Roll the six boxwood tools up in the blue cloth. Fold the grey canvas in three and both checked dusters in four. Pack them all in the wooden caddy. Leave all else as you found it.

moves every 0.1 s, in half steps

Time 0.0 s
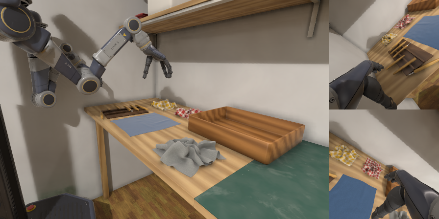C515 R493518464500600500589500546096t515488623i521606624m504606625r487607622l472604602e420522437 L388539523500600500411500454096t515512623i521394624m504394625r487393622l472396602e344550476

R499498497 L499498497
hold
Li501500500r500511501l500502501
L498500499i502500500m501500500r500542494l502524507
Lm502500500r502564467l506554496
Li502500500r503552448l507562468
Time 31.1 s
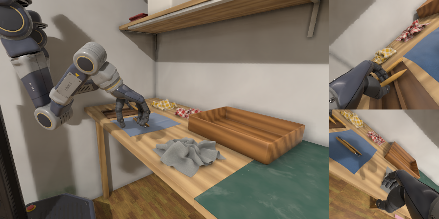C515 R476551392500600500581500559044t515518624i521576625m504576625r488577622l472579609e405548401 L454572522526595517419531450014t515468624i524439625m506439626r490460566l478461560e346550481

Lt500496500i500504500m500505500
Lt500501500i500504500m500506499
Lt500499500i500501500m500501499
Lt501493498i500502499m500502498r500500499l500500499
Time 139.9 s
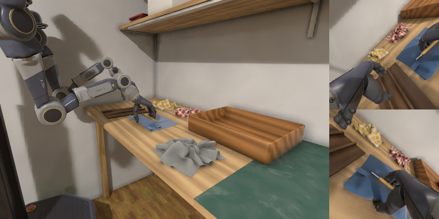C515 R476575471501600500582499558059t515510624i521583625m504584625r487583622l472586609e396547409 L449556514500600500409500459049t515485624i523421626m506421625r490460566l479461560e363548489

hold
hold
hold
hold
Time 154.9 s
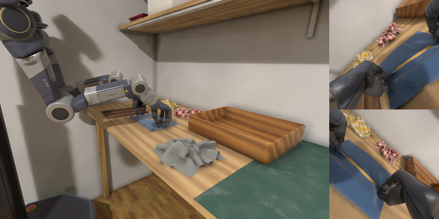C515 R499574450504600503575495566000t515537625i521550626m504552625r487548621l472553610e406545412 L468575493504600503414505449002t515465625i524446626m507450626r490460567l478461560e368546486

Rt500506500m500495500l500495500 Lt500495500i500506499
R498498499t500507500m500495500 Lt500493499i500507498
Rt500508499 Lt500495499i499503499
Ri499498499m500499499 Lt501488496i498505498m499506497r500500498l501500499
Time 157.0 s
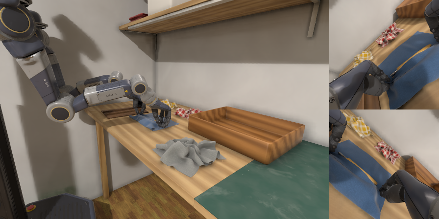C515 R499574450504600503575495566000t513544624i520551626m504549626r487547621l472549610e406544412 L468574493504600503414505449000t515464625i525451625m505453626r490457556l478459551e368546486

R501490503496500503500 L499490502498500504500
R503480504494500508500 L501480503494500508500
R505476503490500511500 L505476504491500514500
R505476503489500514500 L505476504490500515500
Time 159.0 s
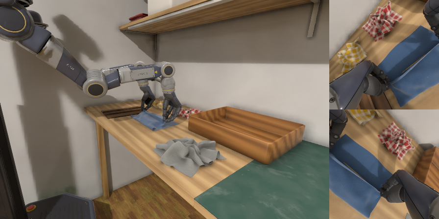C515 R504569454467590472568544559000t513544624i520551626m504549626r487547621l472549610e433523427 L474569498463590478423457454000t515464625i525451625m505453626r490457556l478459551e396529492

hold
hold
hold
hold
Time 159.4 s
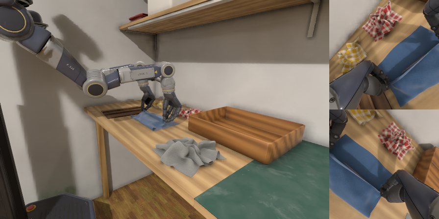C515 R504569454467590472568544559000t513544624i520551626m504549626r487547621l472549610e433523427 L474569498463590478423457454000t515464625i525451625m505453626r490457556l478459551e396529492

hold
hold
hold
hold
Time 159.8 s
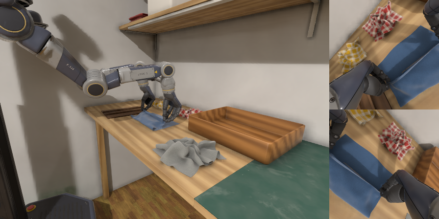C515 R504569454467590472568544559000t513544624i520551626m504549626r487547621l472549610e433523427 L474569498463590478423457454000t515464625i525451625m505453626r490457556l478459551e396529492

R498498499498500499500 L500500500499500502500
R503502504496500505500 L503502504497500505500
R508504506494500508500 L508504506494500508500
R512506508490500511500 L511506510492500512500
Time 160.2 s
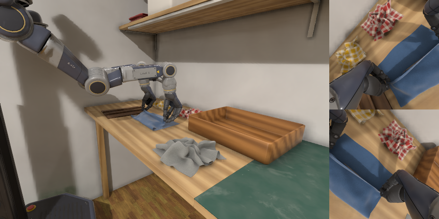C515 R505570455464588469566547558000t513544624i520551626m504549626r487547621l472549610e436520428 L475570498459588476425453455000t515464625i525451625m505453626r490457556l478459551e398526493

R512508508489500513500 L511506510491500514500
R510508507490500511500 L509506509492500512500
R506506505492500507500 L506508505493500510500
R503508504493500505500 L503510504496500509500
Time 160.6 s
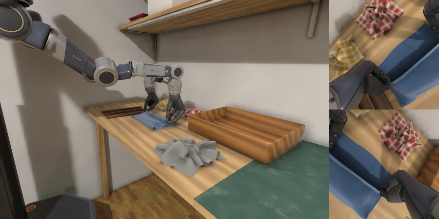C515 R508571456457582462562557554000t513544624i520551626m504549626r487547621l472549610e445510427 L477572500451582470430443458000t515464625i525451625m505453626r490457556l478459551e405517494

R502510501496500505500 L501510503497500507500
R500508500496500505500 L501508503498500504500
R498506499 L499506502499500502500
L498504499499500502500
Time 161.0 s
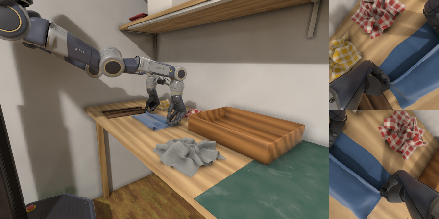C515 R508574456454579460560561552000t513544624i520551626m504549626r487547621l472549610e452502425 L478574501448579469432439459000t515464625i525451625m505453626r490457556l478459551e409511494

hold
hold
R493498497
hold
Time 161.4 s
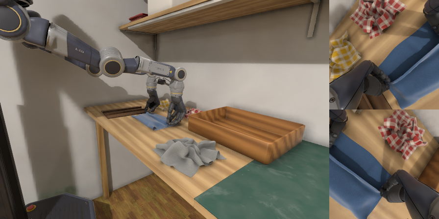C515 R508574456454579460560561552000t513544624i520551626m504549626r487547621l472549610e451502425 L478574500447579468433438459000t515464625i525451625m505453626r490457556l478459551e409510494

hold
hold
hold
L494498499
R494496499 L491496500
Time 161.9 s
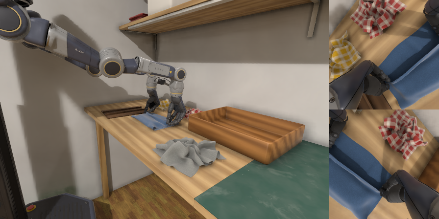C515 R508574456454579460560561552000t513544624i520551626m504549626r487547621l472549610e451503425 L478574500447579468433438459000t515464625i525451625m505453626r490457556l478459551e409510494

hold
hold
hold
L496498498
hold
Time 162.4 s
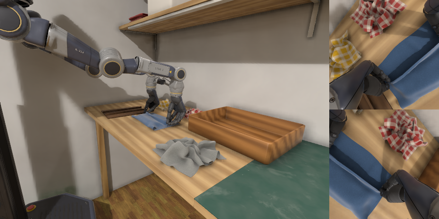C515 R508574457454579460560561552000t513544624i520551626m504549626r487547621l472549610e451503425 L477574500447579468433438459000t515464625i525451625m505453626r490457556l478459551e409511494

hold
L496498498501500498500
R495496497503500499500t503513495i500491497m500496498r500502501l499502500 L496496500502500496500t502482494i497505498m500505496r500500501l500500501
R495494497504500497500t502500498i501501499m500505499r500509501l499506500 L496496500503500495500t501493497i500494501m501495498r500503503l500501503
R495494497503500495500t502489500i501505499m500510499r500515501l499513500 L497496501503500495500t501503499i500489501m502486500r500502505l501502507
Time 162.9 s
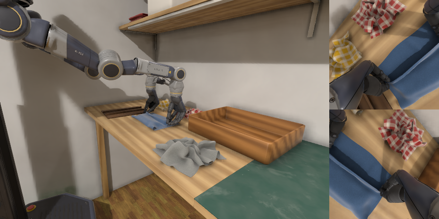C515 R508574457455580461560560553000t513544624i521551626m504550626r487550622l472551609e449505426 L477574500449580469431441459000t514464625i524450626m505451625r490458557l478459552e407514494

R495494497503500493500t502486501i500512501m501510499r500511500l500515500 L497494501503500495500t501506499i500487501m501485500r500502508l501501505
R495496497505500494500t502486501i500515500m500511500r500508499l501510500 L497494501503500493500t501508500i499489499m501487501
R496496498505500494500t501493500i500510499m500506500r500504500l501505500 L498496499503500493500t500505500i499493499m500495500r500500504l500500502
R498496499507500495500t500499500i500502499 L498498499506500492500r500500502
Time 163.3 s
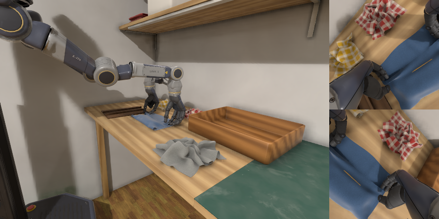C515 R508573457459584464563555555019t515529625i521564626m504563625r487562621l472565609e444512427 L477573501453583471428445457019t515470624i524437626m506436625r490460565l479460557e405518494

R500496500510500489500t500499500i500502500m500503501r500504500l500503500 L499498502508500488500t500502500i500498500m500499500l500500502
R504498502512500484500 L503498504511500483500r500500501l500500501
R506498505516500481500m500502500 L506498505513500477500i500499500
R510498507519500480500e468528502 L508498506514500476500
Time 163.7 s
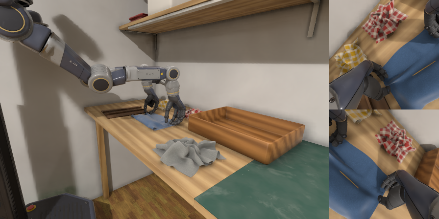C515 R510573458468591472569542559022t515528624i521566626m504565626r487566621l472568610e438519427 L479573502464591478422458453022t515472624i524435626m506435625r490460566l478460559e399525493

R508498506519500478500 L505498507514500476500l501501501
R505498504517500479500t500496500i500503500m500503500r500503500l500504500 L504498506513500477500t500504500i500496500m500496500
R499490502514500485500t500488500i500512500m500512500r500511500l500512500 L497492505511500483500t500509500i500491500m500491500e473522505
R494480499510500489500t500480500i500519500m500519500r500518500l499520500 L489482504509500486500
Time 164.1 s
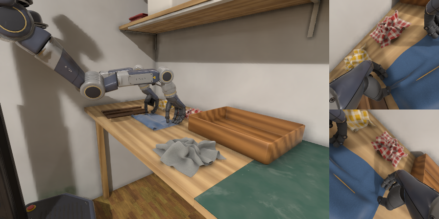C515 R512572459482597485573524564030t515524625i521569626m504569625r487570621l472572610e430526427 L481573504479597488417476450029t515475624i524431626m506431625r490460566l479461560e392532493

R490470497509502491500t500475500i500525500m500524500r500524500l500520498 L484470506508500488500
R488464497509502491500t500476500i500523500m500520501r501520501l501517496 L480464510505502489500i500498500m500498500
R484466497507502490500m500515500r500516500l501511496 L474464512505504489500t500506500i500494500m500494500
R476472499507504490500i500506499l500507497 L465466516507504490500i500495500
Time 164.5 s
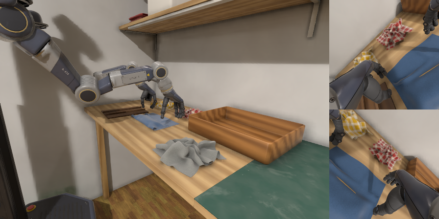C515 R510566459490599491576514564086t515496625i521598626m504595626r488596622l473596607e425530426 L477566506488599493414486450041t515481624i524425626m506425625r490460566l479461560e386536494

R459476507509506491500r500504499l499504498 L448468526507506490500
R444478510510508489500 L432470534506510487500
R430482515508508488500 L425472535506512487500
R425486517506506492500 L427476531505510489500
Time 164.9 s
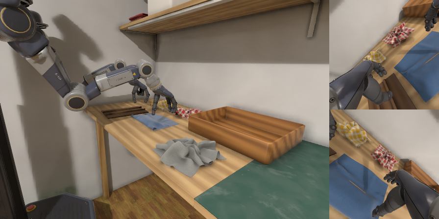C515 R499561462498600498580503560090t515494625i521599625m504599625r487600621l472598606e412537423 L464559513497600498410497456050t515486624i524421626m506420625r490460566l479461560e373543494

R427492518504504495500l500502499 L443482521503508495500
R434498517 L462488510501506498500
R440500518e463512484 L472492502500506500500
R442500519e467510486 L479494498
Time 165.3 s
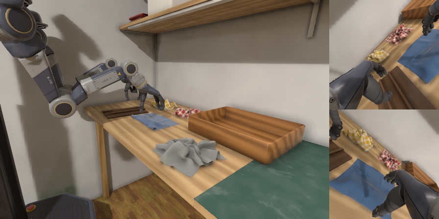C515 R484560466500600500581500559090t515494625i521599625m504599625r488600621l473598606e402542418 L455556516501600500408501461050t515486624i524421626m506420625r490460566l479461560e366546492

R448502515e474510485 L484496497502504501500
R459502511 L488496497
R478500505
L498498499
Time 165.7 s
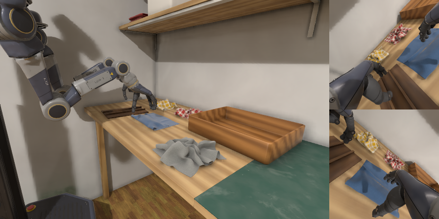C515 R476560469500600500581500559090t515494625i521599625m504599625r488600621l473598606e397544415 L452556516501600501407501462050t515486624i524421626m506420625r490460566l479461560e364547492

hold
hold
R498498499
hold
hold
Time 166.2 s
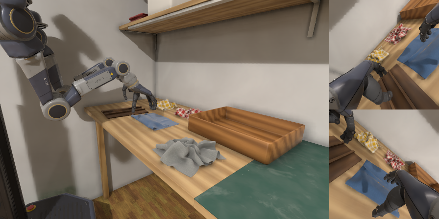C515 R475560469500600500581500559090t515494625i521599625m504599625r488600621l473598606e397544415 L452556516500600500407500462050t515486624i524421626m506420625r490460566l479461560e364547492

R500500500 L502500496
hold
hold
L498498499
hold
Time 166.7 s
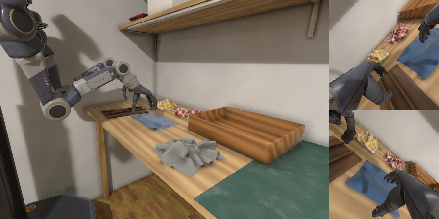C515 R476561469500600500581500559090t515494625i521599625m504599625r488600621l473598606e397544415 L452556516500600500407500462050t515486624i524421626m506420625r490460566l479461560e364546492

R504506502i500499500r500497500l500499501
R509520509500502500500t500505501i500496501m500498500
R512528512500504500500t500502500i500497500m500497500r500497500
R513532511501504498500t500503501m500499500
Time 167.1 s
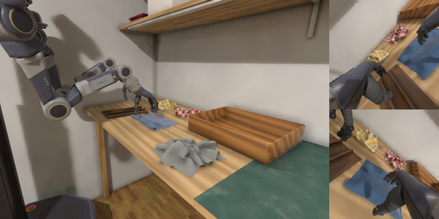C515 R478564471500600500582500558085t515497625i521596626m504597625r488597621l473597606e398544416 L452556516500600500407500462050t515486624i524421626m506420625r490460566l479461560e364546492

R510530507t500509501i500495500m500498500
R504526502t500499500i500499500m500499500
R500520500t500505500i500497501m500498500
R498518499t500495498i500503500m500499500
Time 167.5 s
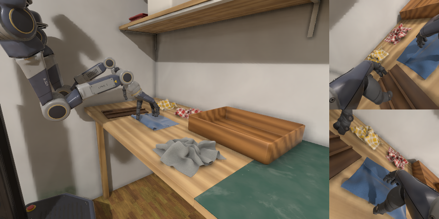C515 R479571472500600500582500557079t515501626i521593626m504595625r488597621l473597606e398544414 L452556516500600500407501462050t515486624i524421626m506420625r490460566l479461560e364546492

R498516499t500499500i501500500
R498514499t500504501i500497500m500498500
R499510497t500499500i500501500m500501500
R499508497t500499499m500501500
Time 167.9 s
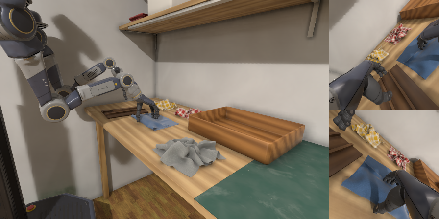C515 R479574472500600500582500557079t515501626i521593626m504595625r488597621l473597606e397545413 L452556516500600500407500462050t515486624i524421626m506420625r490460566l479461560e364546492

hold
R498502499
R498500499501500498500
hold
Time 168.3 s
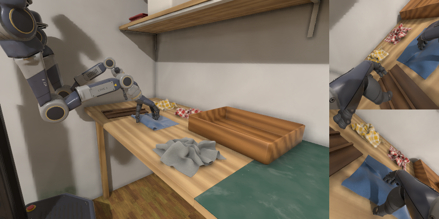C515 R479575472501600500582499557082t515498625i521595626m504596625r488597621l473597606e397545412 L452556516500600500407500462050t515486624i524421626m506420625r490460566l479461560e364546492

hold
R496498498t500507500i500493500m500492500r500491500l500496502
R495498496t500511500i500490500m500488500r500487500l500493503
R494498495t500510500i500490500m500488500r500488500l500492503
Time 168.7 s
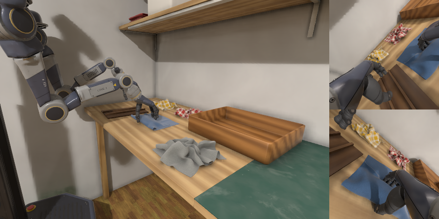C515 R479574472501600500582499557068t515505625i521588626m504587625r488587621l473592608e397545412 L452556516500600500407500462050t515486624i524421626m506420625r490460566l479461560e364546492

R494500495t500508500i500492500m500495500r500495500l500490502
R494500495t500503500i500497500m500495500r500497500l500495501
R494500495t500504500i500499500m500498500l500496500
R494500495t500514499i500494499m500495499
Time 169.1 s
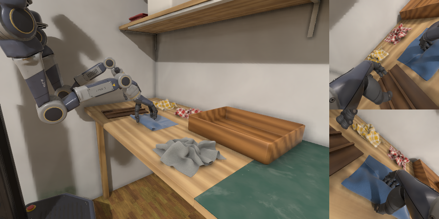C515 R478574471501600500582499557065t515506625i521586626m504586626r488583621l473584610e396546411 L452556516500600500407500462050t515486624i524421626m506420625r490460566l479461560e364546492

R494500495t501525498i500489499m500493499r500498500
R494500495t501528497i500486499m500491499r500497500l500499500
R492504494i500486499m500490499r500495500l500496500
Rt501516497i500488499r500494500l500495500
